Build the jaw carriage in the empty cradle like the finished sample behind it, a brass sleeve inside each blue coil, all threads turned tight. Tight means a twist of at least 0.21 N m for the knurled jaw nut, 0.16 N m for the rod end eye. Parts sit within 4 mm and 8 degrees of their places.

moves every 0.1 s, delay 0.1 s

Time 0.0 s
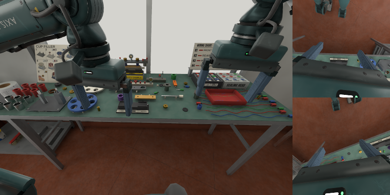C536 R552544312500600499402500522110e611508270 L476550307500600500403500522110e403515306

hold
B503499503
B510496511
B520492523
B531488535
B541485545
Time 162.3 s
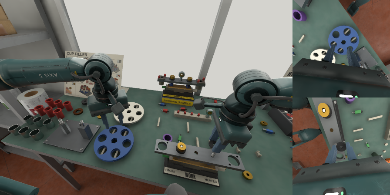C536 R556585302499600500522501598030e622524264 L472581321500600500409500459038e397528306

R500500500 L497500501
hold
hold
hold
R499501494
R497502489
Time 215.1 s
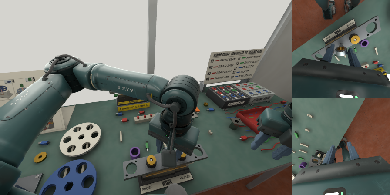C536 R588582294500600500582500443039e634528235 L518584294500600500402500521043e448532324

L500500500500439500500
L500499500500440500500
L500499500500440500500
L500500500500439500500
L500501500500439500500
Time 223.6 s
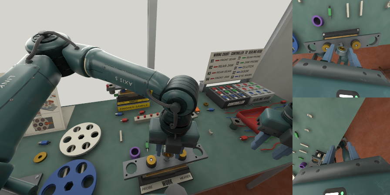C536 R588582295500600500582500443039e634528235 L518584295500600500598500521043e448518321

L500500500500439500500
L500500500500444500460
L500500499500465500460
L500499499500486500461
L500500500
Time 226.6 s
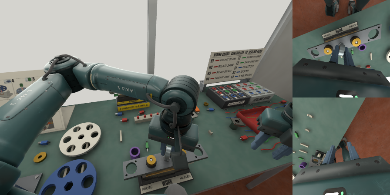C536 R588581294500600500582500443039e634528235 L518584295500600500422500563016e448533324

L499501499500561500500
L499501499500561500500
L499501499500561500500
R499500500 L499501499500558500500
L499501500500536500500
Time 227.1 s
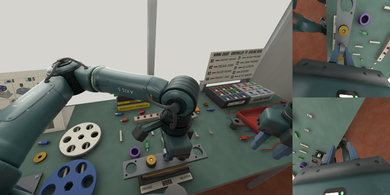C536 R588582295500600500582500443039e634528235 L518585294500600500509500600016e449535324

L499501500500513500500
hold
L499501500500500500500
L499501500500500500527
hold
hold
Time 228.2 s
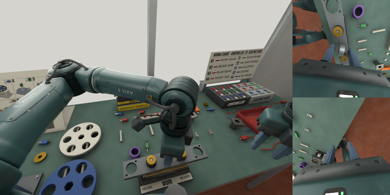C536 R588582295500600500582500443039e634528235 L518585294500600500519500598043e449536324

L500500500500453500500
L500500500500442500500
L500500500500440500500e498492500
L500500500500439500500
L500499500500439500500
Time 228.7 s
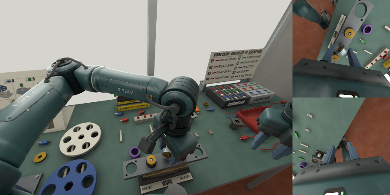C536 R588582295500600500582500443039e634528235 L518585294500600500428500570043e448533324

L500500500500439500500
L500500500500439500500
L500500500500440500500
L500500500500439499500e498492499
L500500500500439499500
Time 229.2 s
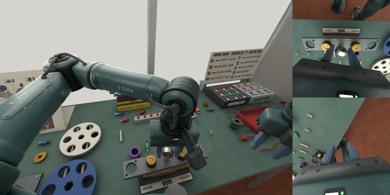C536 R588582294500600500582500443039e634528235 L518585294500600500406500466043e448530324

L500500500500440500500
L500500500499439500500
L500500500500439500500
L500499500500439500500
L500500500500439500500e500489498
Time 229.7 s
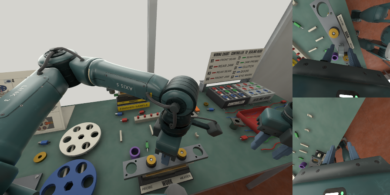C536 R588581295500600500582500443039e634528235 L518584294500600500489500401043e448527323

L500500500500440500500
L500500500500439500500
L500500500500439500500
L500500500500439500500
L500500500500439500500
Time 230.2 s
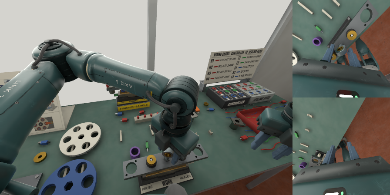C536 R588581295500600500582500443039e634528235 L518585295500600500577500436043e448522322

L500500499500439500500
L500499500500439500500e500487497
L500500500500439500500
L500500500500439500500
L500500499500444500460
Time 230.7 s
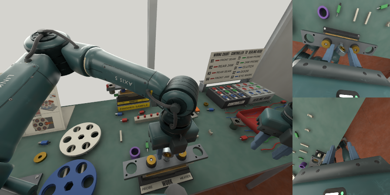C536 R588582295500600500582500443039e634528235 L518585294500600500591500542043e448516321

L500500500500465500460
L500500500500486500460
L500500500500497500467
hold
hold
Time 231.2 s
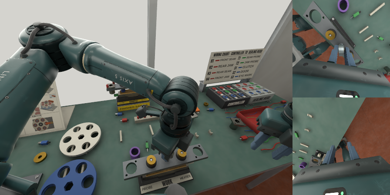C536 R588582294500600500582500443039e634528235 L518585294500600500565500576016e448515320

L500500500500505500500
L500500500500525500500
L500500500500547500500
L500500500500558500500
L500500500500561500500
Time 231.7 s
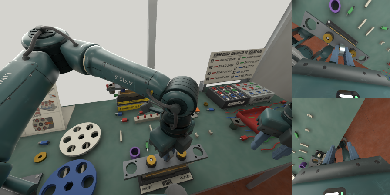C536 R588582294500600500582500443039e634528235 L518585294500600500592500539016e448518322

L500500500500561500500
L500500500500561500500e499507502
L500500500500561500500
L500500500500561500500
L500500500500561500500
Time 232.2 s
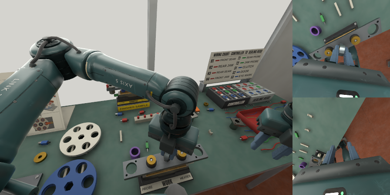C536 R588582295500600500582500443039e634528235 L518585294500600500576500435016e448523323

L500500500500560500500
L500500500500560500500
L500500500500561500500
L500500500500561500500
L500500500500560500500e499504501
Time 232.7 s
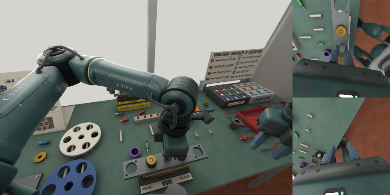C536 R588582294500600500582500443039e634528235 L518585294500600500475500403016e448528324

L500500500500561500500
L500500499500561500500
L500500499500561500500
L500500499500561500500
L500500499500561500500
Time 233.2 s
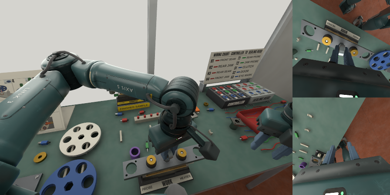C536 R588582294500600500582500443039e634528235 L518585294500600500401500490016e448531324

L500500499500561500500
L500500499500562500500
L500501499500561500500e498503501
L500501499500561500500
R500500500 L499501499500561500500
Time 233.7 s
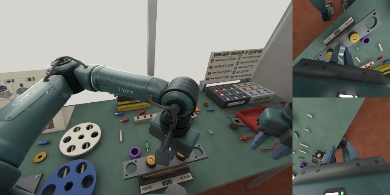C536 R588582295500600500582500443039e634528235 L518585294500600500447500585016e449534324

L499501500500561500500
L499501500500557500500
L499500500500536500500
L499500500500514500500
hold
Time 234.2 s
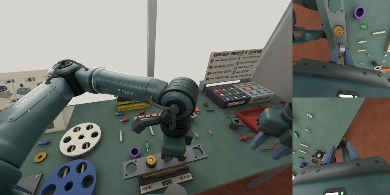C536 R588582295500600500582500443039e634528235 L518585294500600500521500598016e449536324

hold
L499500500500499500527
hold
hold
hold
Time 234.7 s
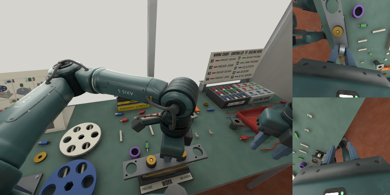C536 R588582295500600500582500443039e634528235 L518585294500600500521500598031e449536324

hold
hold
L500500500500496500500
L500500500500476500500
L500500500500454500500
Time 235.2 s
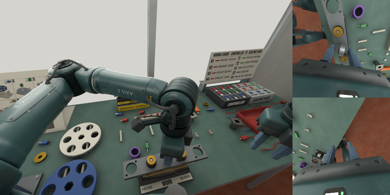C536 R588582295500600500582500443039e634528235 L518585294500600500515500599043e448536324

L500500500500442500500
L500500500500440500500e501493499
L500500500500440500500
L500500500500440500500
L500500500499440500500
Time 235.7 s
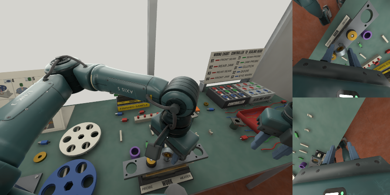C536 R588581295500600500582500443039e634528235 L518585294500600500422500562043e448532324

L500500500500439499500
L500500500500439500500
L500500500500440500500e501493499
L501500500500440500500
L500500500500444500460
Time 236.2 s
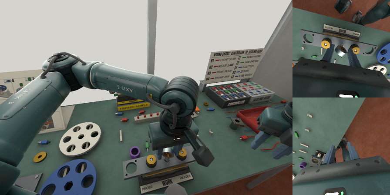C536 R588581295500600500582500443039e634528235 L518585294500600500409500458043e448530324

L500500500500465500460
L500500500500487500460
hold
hold
L500500500500500500467
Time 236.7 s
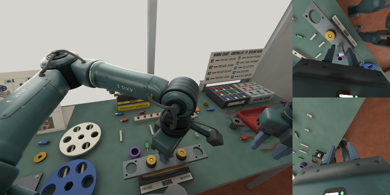C536 R588581295500600500582500443039e634528235 L518585294500600500435500424029e448529324

hold
hold
L500500500500504500500
L500500500500523500500
L500500500500543500500
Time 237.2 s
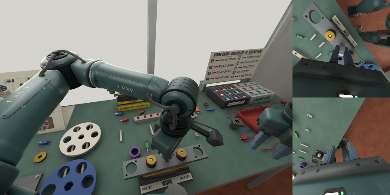C536 R588581295500600500582500443039e634528235 L518585294500600500425500434016e448530324

L500500500500554500500e498503501
L500500500500557500500
L500500500500557500500
L500500500500557500500
L500500500500556500500
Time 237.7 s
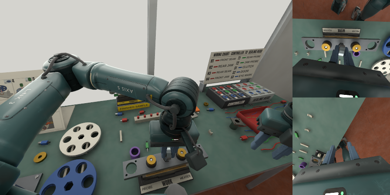C536 R588581295500600500582500443039e634528235 L518585294500600500402500518016e448532324

L500500500500556500500
L500500500500557500500
L500500500500555500500
L500500500500542500500
L500500500500528500500
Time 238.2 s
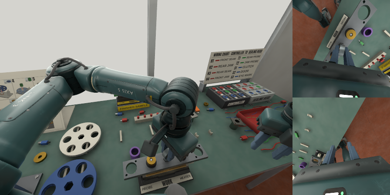C536 R588581295500600500582500443039e634528235 L518585294500600500462500592016e449535324

L500500500500518500500
L500500500500511500500
L500500500500506500500
hold
hold
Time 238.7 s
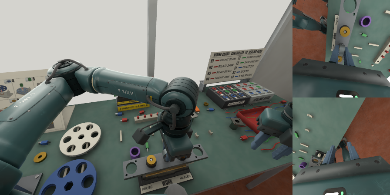C536 R588581295500600500582500443039e634528235 L518585294500600500482500598016e449536324

L499500500500503500511
hold
L500500500
hold
hold
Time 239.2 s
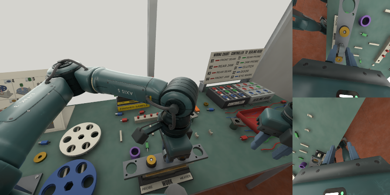C536 R588581295500600500582500443039e634528235 L518585294500600500484500599027e448536324

hold
R497502507500492500525 L500487500e501489499
R494504514500484500500 L498473501500498500500
R491506520500477500500 L491464505500491500500
R489507524500473499500 L484464509500482500500
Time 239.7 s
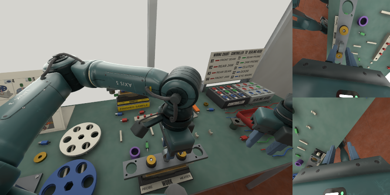C536 R585583300500600500592500460039e633528241 L516576295500600500479500598027e447530324

R488507527500470499500e490495529 L478473512500475500500
R488507527500469500500e489496528 L474485514500471500500
R488507526500469500500e489498526 L473493515500470500500
R487508526501469500500e488500526 L473496515500470500500
R488508526501470500500e488500524 L473499515500470500500
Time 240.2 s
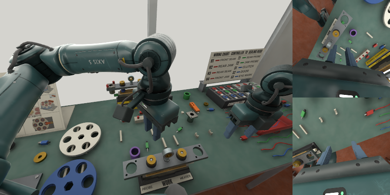C536 R578588315500600500598500521064e627526256 L502567303500600500430500571027e431525322

R488508526500470500500 L473501515500469500500
R488508526500469500500 L473504515499469500500
R488508527501469500500 L473507515499469500500
R489507527501469500500 L473509514500470500500
R488507526501470499500 L473510514500470501500e471503487
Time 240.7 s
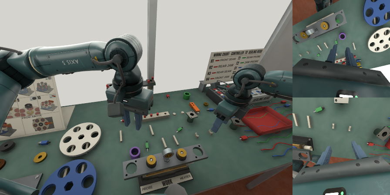C536 R573592328500600500575500566064e619528269 L489570311501600500404501527027e414527316

R488508526500470499500 L473513515500470501500e472504486
R488508526500469500500 L473515515500470500500e473507485
R488508527500469500500 L473518515500470500500
R488507526501469500500 L474518515500471500500
R488507526501469500500 L479516512500476500500
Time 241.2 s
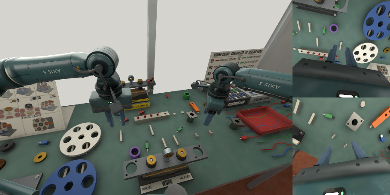C536 R566596342500600500528500596064e609531281 L475578319500600500404500472027e400531308

R489508526501470500500 L485512508501482500500
R488508526500470500500 L492506504501490501500
R489508525500470499500 L497502502
R490506522501474499500
R493505517501481500500
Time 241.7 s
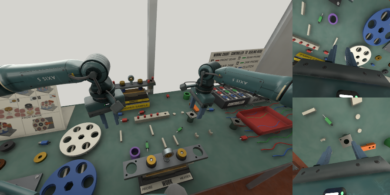C536 R560600356500600500472500596064e596536290 L471582321500600500410500456027e397533306

R496502509501489500500
R499501503
R500500501
R500500500500500500500
hold
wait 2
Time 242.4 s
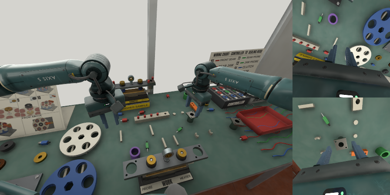C536 R559601357500600500466500594064e594536291 L471582321500600501410500457027e397533306

R504510500
R507519500
R506522500
R502518501
R500510500
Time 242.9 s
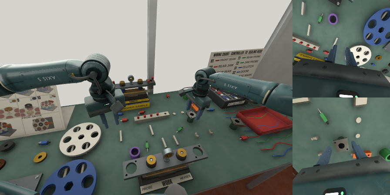C536 R561609357500600500466500594064e594541291 L471582321500600501410500457027e397533306

R500503500
hold
hold
R500500500500500500460
R500500500500500500460
R500500500500500500460
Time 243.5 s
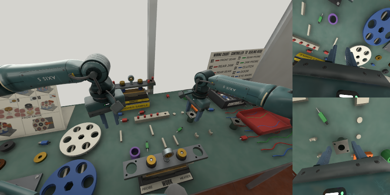C536 R561609357500600500466500594058e594541291 L471582321500600501410500457027e397533306

R500500500500500500460
R500500500500500500460
R500500500500500500490
R500500500500500500490
R500500500500500500490
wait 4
R499486499 L503503512500495500500
R498472497 L505506525500488500500
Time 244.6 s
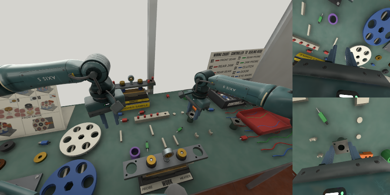C536 R561609357500600500466500594044e594540291 L471582321500600501410500456027e397533307

R493461487500501500500 L507509537499482499500
R488460474499502500500e516473488 L509512545500479499500
R484460465500503500500 L514514548500476500500e525501517
R483464461499503500500 L519514546500474501500
R481468457499503500500 L526513543501472500500
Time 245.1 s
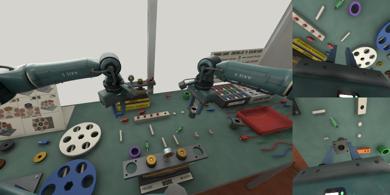C536 R556589346501600501469500595044e602527285 L477587343500600499432499426027e409535314

R479475455499504500500 L531515539501471500500
R477483452500504500500 L537515534501471500500
R477490451499504500500 L542515528501471500500
R481497458499504500500 L546515521501472500500
R485501467 L548515515501473500500
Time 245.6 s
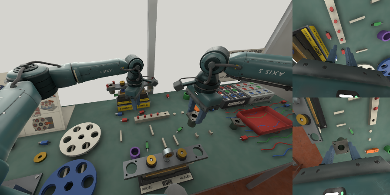C536 R544579320501600500476500597044e607521280 L498596362500600499483499401027e433538323

R491501481 L550514510501475500500
R497500493499501501500 L549512505501477500500
R499500499 L541509503501481499500
L530507501500486499500
L516504500500493499500
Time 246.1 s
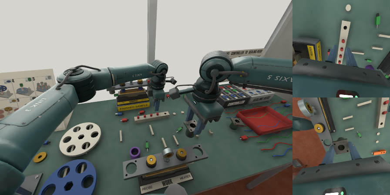C536 R541580315500600499477501597044e607522279 L520602365500600499521500402027e456542324

hold
L500500500501500500500
L500499500
hold
hold
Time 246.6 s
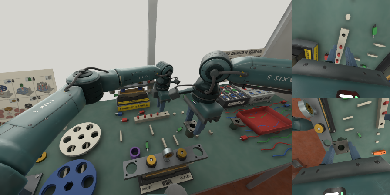C536 R541580315500600499477501597044e607522279 L521602365500600500522500403027e458542324

R502500492 L500500500
R504500483
R506500475501500500500
R507501472
R506501475
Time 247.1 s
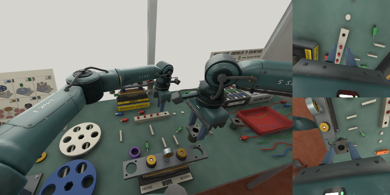C536 R544580306500600501477500597044e612522275 L521602365500600500522500403027e458542324

R505501481e507497491
R502503490
R501505497500499500500
R500507500
R500507500
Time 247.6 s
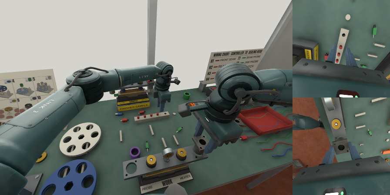C536 R545582301500600500477500597044e615522273 L521602365500600500522500403027e458542324

hold
R500501500
hold
hold
R500511500 L494510498
R500522500 L490520496
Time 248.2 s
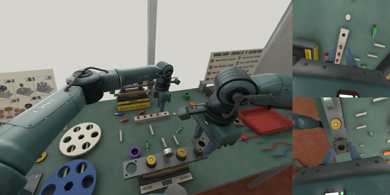C536 R545585301500600501476499597044e615524273 L520603365500600500522500403027e457543324

R500523500 L492525497
R500516501 L497521499
R500509500 L499512500
R500503500
hold
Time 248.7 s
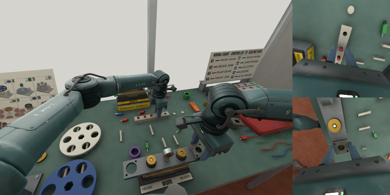C536 R545593301500600500476500597044e615527274 L518612364500600500522500403027e455547324

hold
R500502500500500500512 L501500500500500500473
hold
hold
hold
hold
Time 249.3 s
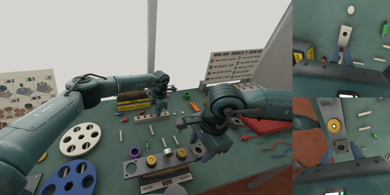C536 R545593301500600500476500597056e614528274 L518612364500600500522500403011e455547324

hold
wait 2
R507491501500505500509 L500488500
R517483501500510500500 L500474499
R533483501500518500500 L501461495500501500500
R546489503500526500500e526497464 L504456489500502500500
